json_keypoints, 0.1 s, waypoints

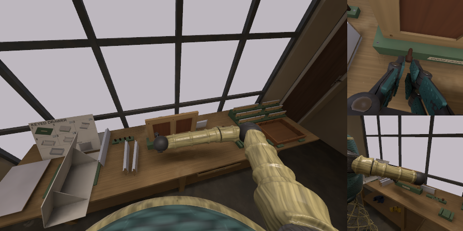R 646 61 935, 52 12 -85, 6 -99 -11, 13. Base. Head -5 41. Camera 134 -7 1674, 75 -6 -66, -8 -100 0
{"arm": {"points": [583.3, 46.3, 1036.0, 644.7, 77.0, 936.3, 646.6, 44.6, 932.8]}, "base": [0.0, 0.0, 0.000], "head": [-0.079, 0.714]}

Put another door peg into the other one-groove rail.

{"arm": {"points": [596.9, 86.6, 1008.5, 660.4, 108.5, 908.5, 663.4, 88.5, 908.1]}, "base": [0.1, 0.0, 0.000], "head": [-0.082, 0.715]}
